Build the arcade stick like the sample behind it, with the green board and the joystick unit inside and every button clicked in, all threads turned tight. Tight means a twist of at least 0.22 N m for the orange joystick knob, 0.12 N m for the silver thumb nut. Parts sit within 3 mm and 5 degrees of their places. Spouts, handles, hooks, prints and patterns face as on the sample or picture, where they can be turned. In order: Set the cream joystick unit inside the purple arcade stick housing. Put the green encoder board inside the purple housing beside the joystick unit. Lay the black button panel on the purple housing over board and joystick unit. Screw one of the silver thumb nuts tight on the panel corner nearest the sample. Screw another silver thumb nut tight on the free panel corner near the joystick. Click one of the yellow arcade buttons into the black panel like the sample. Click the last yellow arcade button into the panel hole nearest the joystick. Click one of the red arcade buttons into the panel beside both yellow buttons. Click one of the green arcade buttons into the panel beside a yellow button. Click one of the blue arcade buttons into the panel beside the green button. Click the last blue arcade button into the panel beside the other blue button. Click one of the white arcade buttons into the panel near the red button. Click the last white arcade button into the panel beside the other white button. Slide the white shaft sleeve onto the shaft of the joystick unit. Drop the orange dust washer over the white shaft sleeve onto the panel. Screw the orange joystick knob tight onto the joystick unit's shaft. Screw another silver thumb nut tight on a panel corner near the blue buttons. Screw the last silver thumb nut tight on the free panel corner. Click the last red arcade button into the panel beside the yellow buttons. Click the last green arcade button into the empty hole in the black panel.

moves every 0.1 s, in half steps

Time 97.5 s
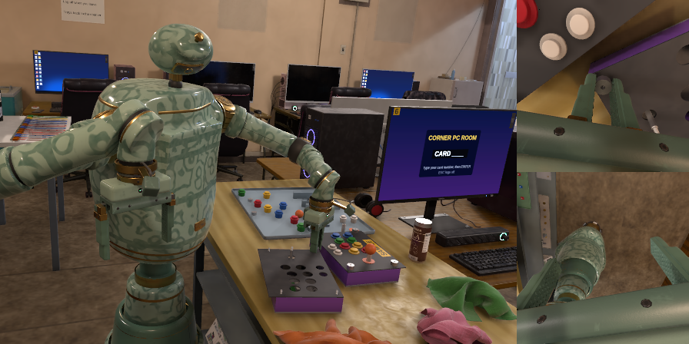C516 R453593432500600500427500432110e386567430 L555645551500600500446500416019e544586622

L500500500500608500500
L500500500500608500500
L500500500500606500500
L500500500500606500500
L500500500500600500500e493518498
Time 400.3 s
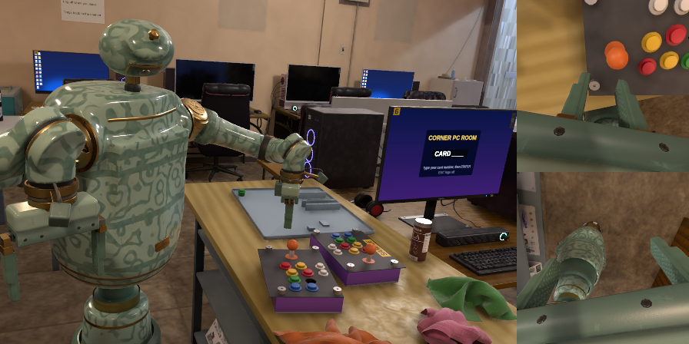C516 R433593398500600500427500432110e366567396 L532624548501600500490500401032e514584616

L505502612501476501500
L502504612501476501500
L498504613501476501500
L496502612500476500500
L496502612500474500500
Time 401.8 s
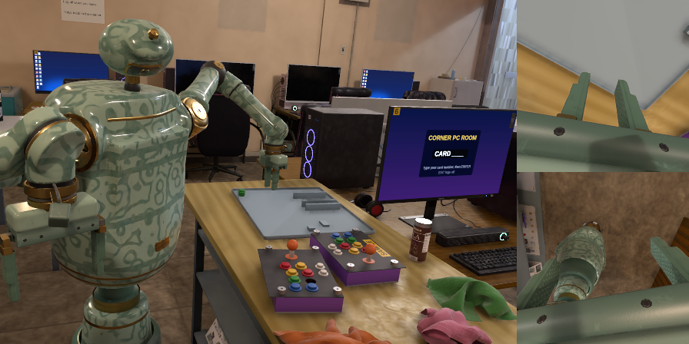C516 R433593398500600500427500432110e366567396 L522626640500600501559500419032e464528646

L464502604501476501500
L461502604501476501500
L460502602500476500500
L460502602500478500500
L457504602501478501500
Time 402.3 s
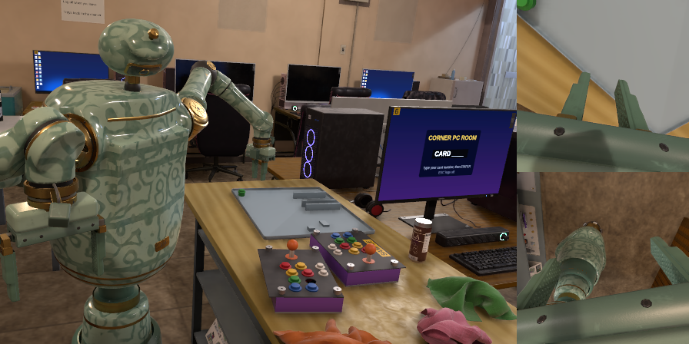C516 R433593398500600500427500432110e366567396 L510626669500600500576500435032e456529647

L455506601503478500500
L455512598501480499500
L456522595500482500500
L461540584501486501500e500564517
L470556567501490501500e501576516
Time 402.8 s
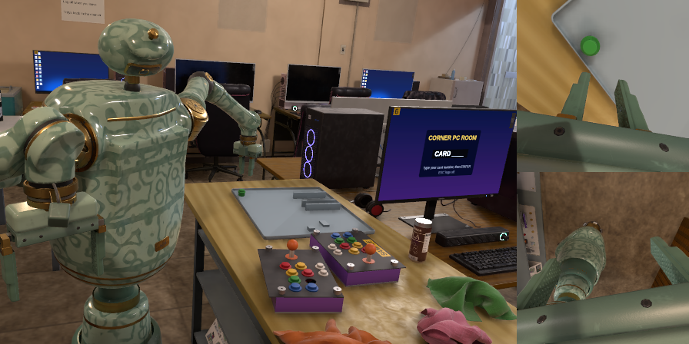C516 R433593398500600500427500432110e366567396 L498632695500600500587500450032e453541651

L484554538e504564510
L495542513
L500522500
L501506499
hold
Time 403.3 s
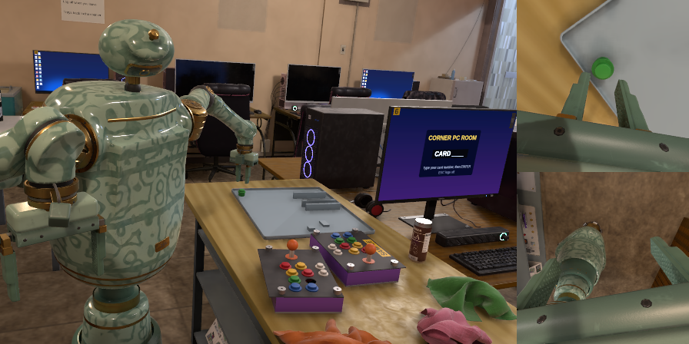C516 R433593398500600500426500432110e366567396 L495641700500600500588500452032e455551652

hold
L500514500
L500526500e501522501
L500532500e496532501
L500534500
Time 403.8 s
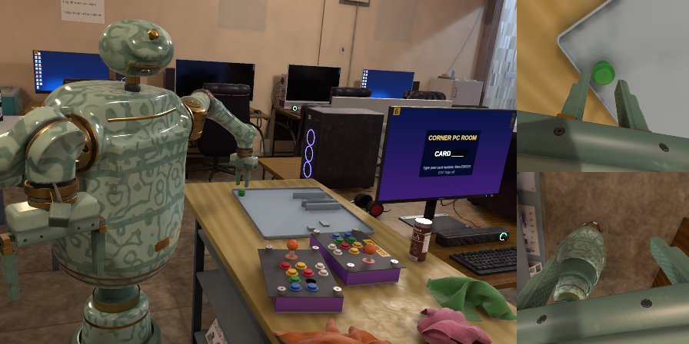C516 R433593398500600500427500432110e366567396 L495647700499600500588501452032e455555653

L500528500
L500520500
L501510499
hold
hold
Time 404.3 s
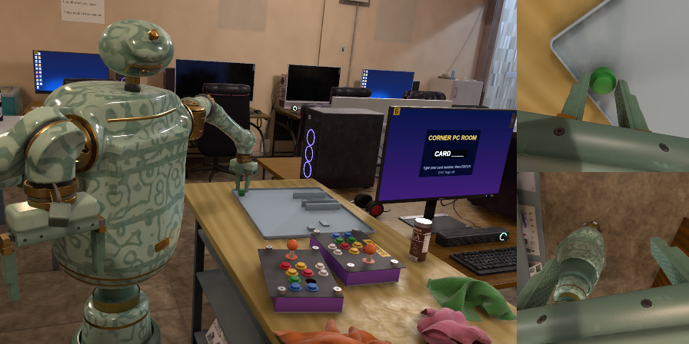C516 R433593398500600500427500432110e366567396 L495651700499600500588501452032e456558653

L499500501501500499468
hold
hold
hold
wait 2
L500476500
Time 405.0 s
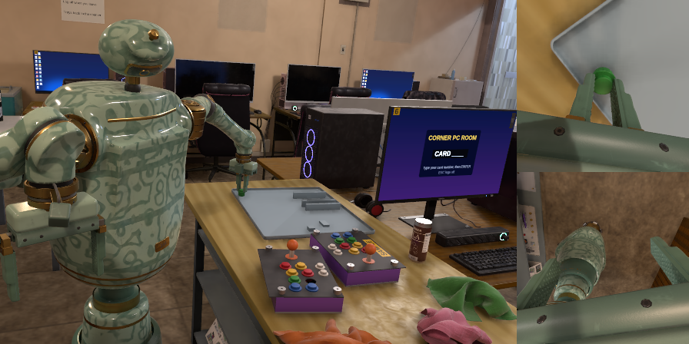C516 R433593398500600500427500432110e366567396 L495651700500600501588500452021e456558653

L499448499
L502420493
L506404483
L514408459499510501500
L524422433499520501500
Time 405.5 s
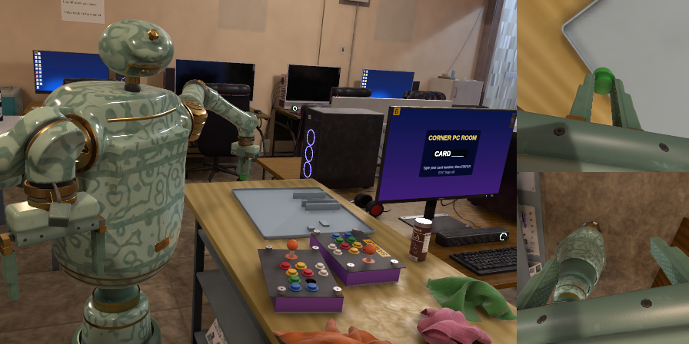C516 R433593398500600500427500432110e366567396 L497630696500600502586501449021e448544651

L532446412499528499500
L535468400499534499500
L536484396499538501500
L536492393499540501500
L536498393497540500500e506498500
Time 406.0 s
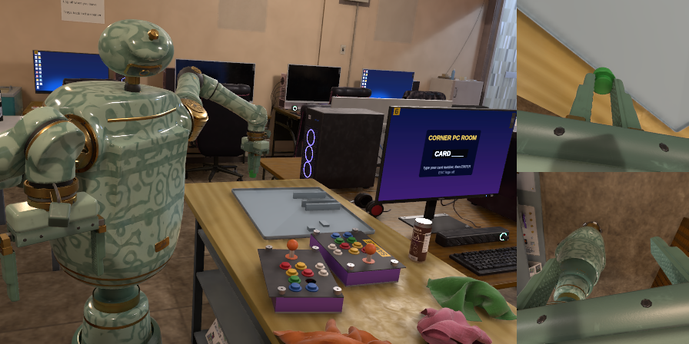C516 R433593398500600500427500432110e366567396 L507621669500600502565502424021e445535649

L535498392497542500500
L535498392497544500500
L535498392500544500500
L535498392500544500500
L532498395497544500500
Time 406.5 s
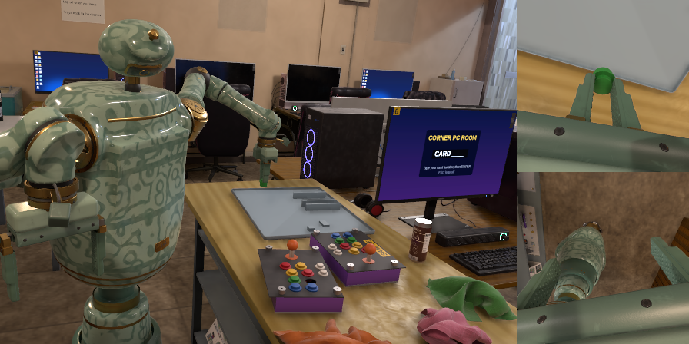C516 R433593398500600500427500432110e366567396 L517621639500600502529502404021e452535649

L531498393497546500500
L531496393500548500500e559530504
L531496393500546500500e569538500
L529498392500546500500e574538496
L528498393499548501500e581546489
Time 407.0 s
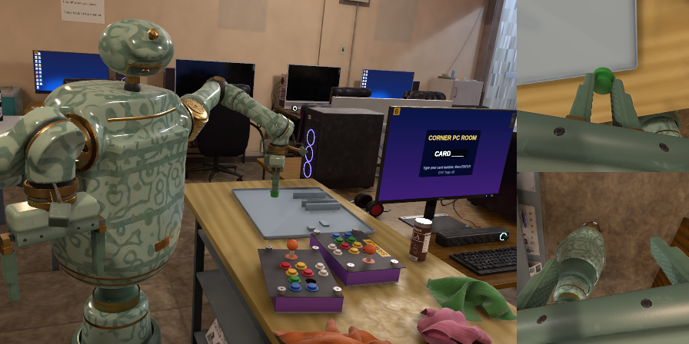C516 R433593398500600500426500432110e366567396 L526620609501600502484502401021e470543649

L525496393499548501500e585554482
L525496393499546499500e587564475
L524498392499546499500
L524496392500546500500
L524498392500546500500
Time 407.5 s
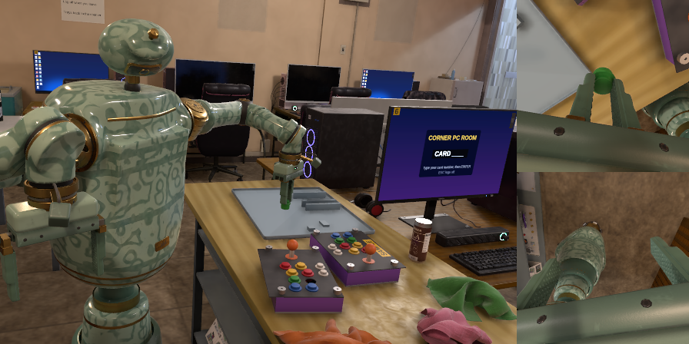C516 R433593398500600500427500432110e366567396 L533620579500600501442501418021e495561640

L522498390500544500500
L519496390499544499500
L518496391497544500500
L518496391499542501500
L518496391500540500500
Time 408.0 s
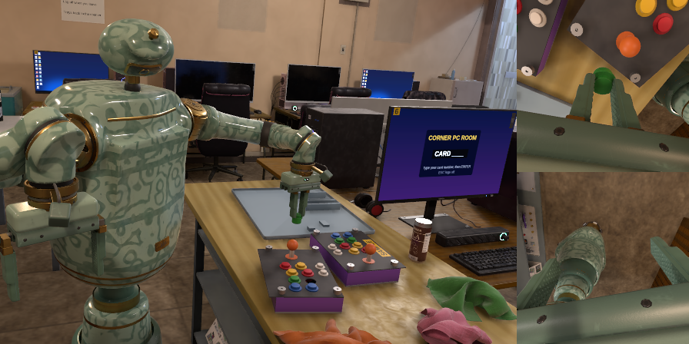C516 R433593398500600500427500432110e366567396 L539619549499600501414500450021e517574616

L517498390499540499500e548528394
L517498390499538499500e538526392
L516502393499536499500
L516508393499534499500
L515520397499528499500
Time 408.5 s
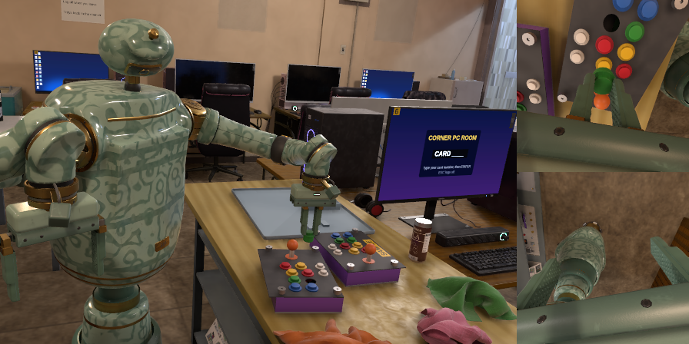C516 R433593398500600500427500432110e366567396 L544620518500600501401500484021e527580586

L512550425499516499500
L507574461
L503568486
L501548499
L500526503
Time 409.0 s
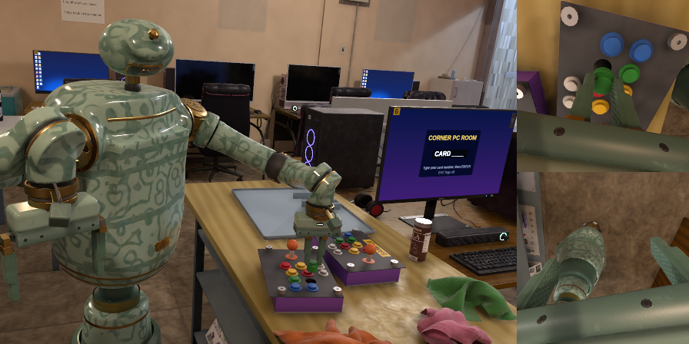C516 R433593398500600500427500432110e366567396 L546635507500600501400500491021e524590574

hold
hold
hold
hold
L500514500
L500528500
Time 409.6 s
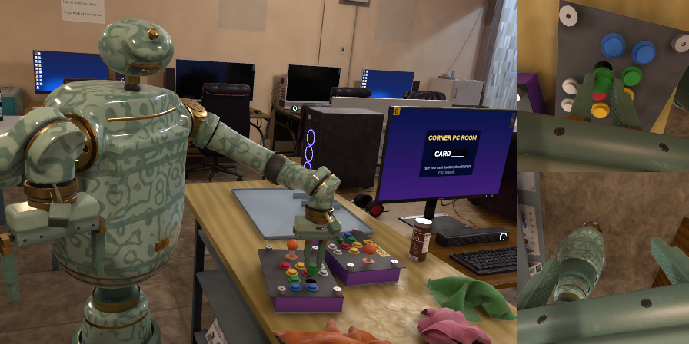C516 R433593398500600500427500432110e366567396 L546637507500600501400500491021e524592574

L499528501
L499522501
L499520501
L500522500
L500522500
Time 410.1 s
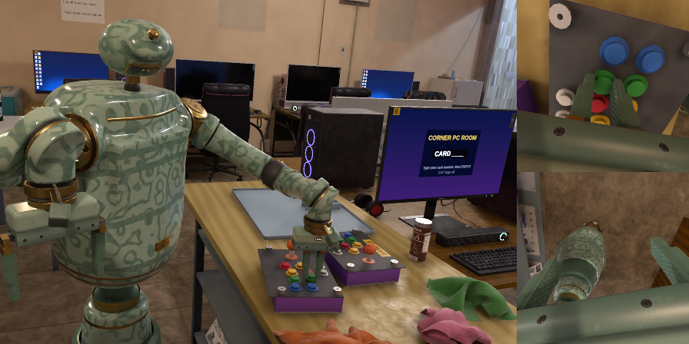C516 R433593398500600500427500432110e366567396 L546644507500600501400500491021e522596574

L500522500
L499522501
L500528500
hold
hold
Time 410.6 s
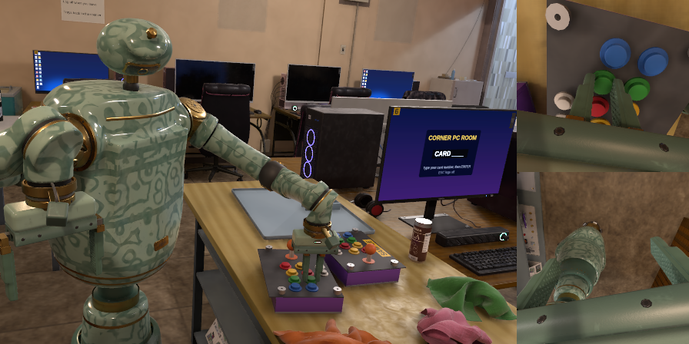C516 R432593398500600500427500432110e366567396 L546645507500600501400500491021e521596574

L500512500
L499500501
L500496500
hold
hold
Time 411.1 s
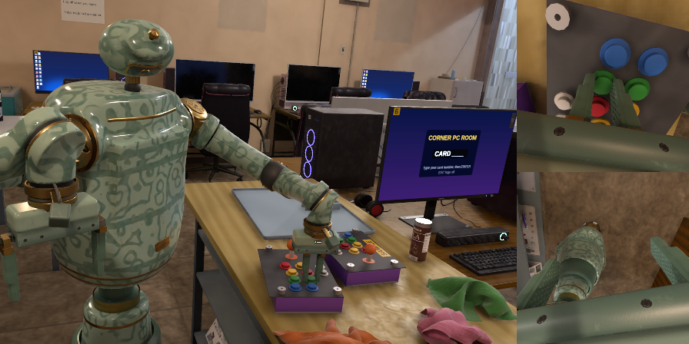C516 R433593398500600500426500432110e366567396 L546645507500600501400500491021e521596574

hold
hold
L500498500500500500510
L500496500500500500508
L499480501
L497458503
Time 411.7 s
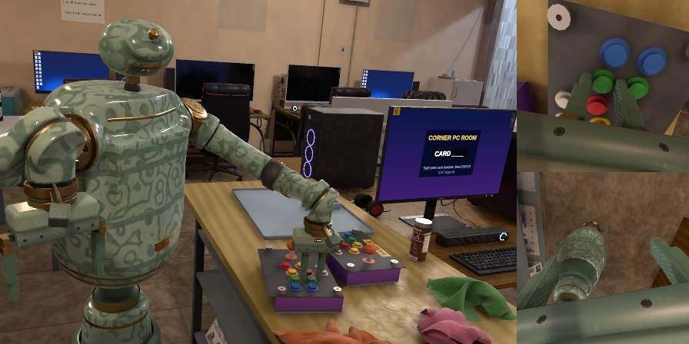C516 R433593398500600500426500432110e366567396 L546645507500600501400500491029e522595574

L491432505
L486418511
L471418522
L457424533
L450426537
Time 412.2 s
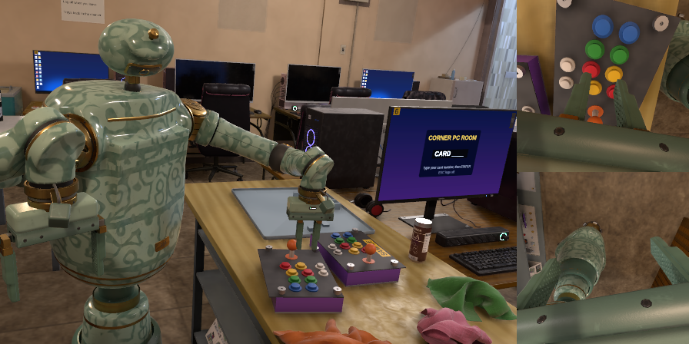C516 R433593398500600500427500432110e366567396 L540623511501600500400501491029e527582581

L448428538
L448432538
L451438536
L463452527
L477468519e501478513
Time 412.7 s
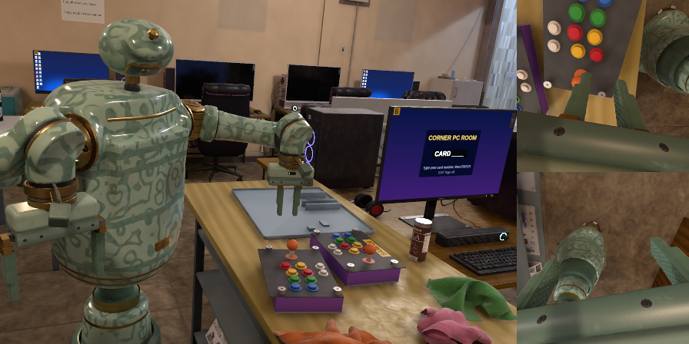C516 R433593398500600500426500432110e366567396 L527605520501600500400501491029e529568590

L488484511
hold
hold
hold
hold
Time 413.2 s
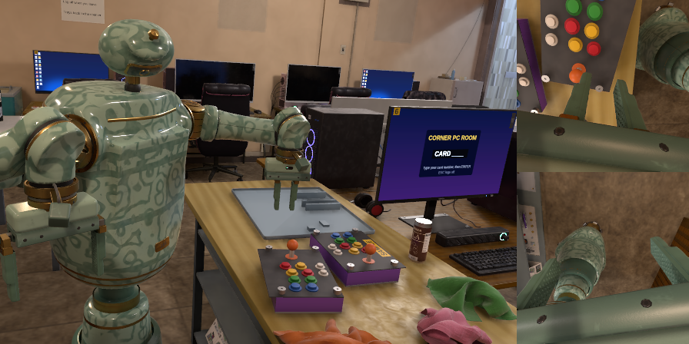C516 R433593398500600500427500432110e366567396 L526603522500600500400500491029e529567591

hold
hold
hold
hold
hold
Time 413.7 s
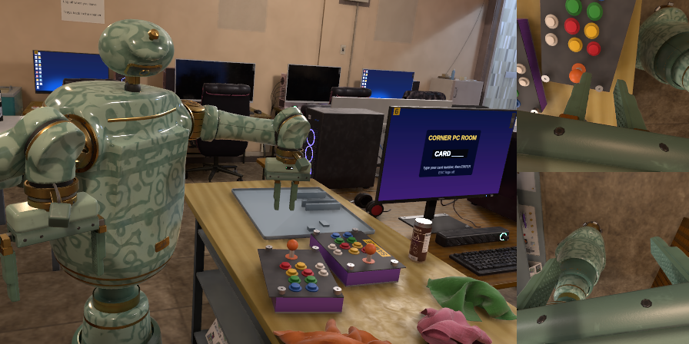C516 R433593398500600500427500432110e366567396 L526604522500600500400500491029e529567591

done
